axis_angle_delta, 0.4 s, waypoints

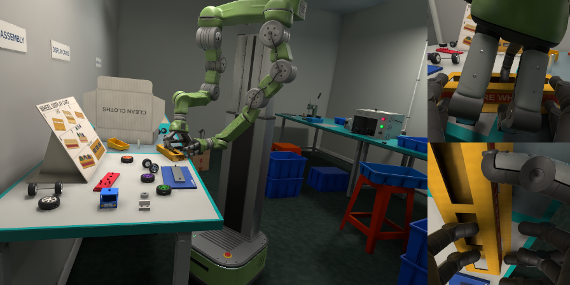R 366 -88 821, 22 20 -95, -93 34 -15, 44, tips 19 -30 131, 18 30 131, -18 30 131, -18 -31 131. L 348 -96 831, 95 -30 -9, -30 -95 0, 126, tips 18 74 147, 18 -74 147, -18 -74 147, -18 73 146. Base. Camera 1220 815 1159, -76 -61 -22, -64 76 9

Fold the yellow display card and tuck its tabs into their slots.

right position: 0.1 0.0 0.7; rotation: 0.25 -0.97 -0.01 0.5; gripper: 4.5; thumb: 0.0 -0.1 0.1; index: 0.0 0.0 0.0; middle: 0.0 0.1 0.0; ring: 0.0 0.0 0.0
left position: -0.2 0.0 0.0; rotation: 0.26 0.69 0.67 0.2; thumb: 0.0 0.0 0.0; middle: 0.0 0.0 0.0; ring: 0.0 0.0 0.0
base: 0.0 0.0 0.0
